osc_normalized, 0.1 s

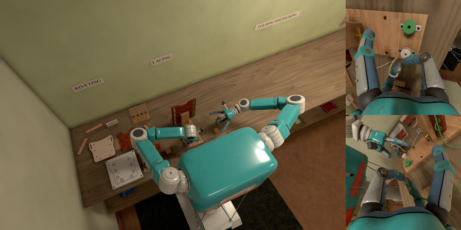R 340 -164 130, 0 94 -35, 0 -35 -94, 0, tips 0 -6 112, 75 0 121, 0 7 112, -76 0 122. L 322 38 75, 23 -10 -97, -64 -77 -7, 0, tips 0 6 112, 75 0 122, 0 -7 112, -76 0 122. Base. Camera -244 330 1379, 51 -17 -84, -40 -92 -5

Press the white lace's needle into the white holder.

[0.000, 0.000, 0.000, 0.000, 0.000, 0.000, 1.00, 0.000, 0.000, 0.000, 0.000, 0.000, 0.000, 0.000, 0.000, 0.000, 0.000, 0.000, 0.000, 0.002, 0.001, -0.010, -0.018, 0.010, 0.000, 1.00, 0.000, 0.000, 0.000, 0.000, 0.000, 0.000, 0.000, 0.000, 0.000, 0.000, 0.000, 0.000, 0.000, 0.000, 0.000]
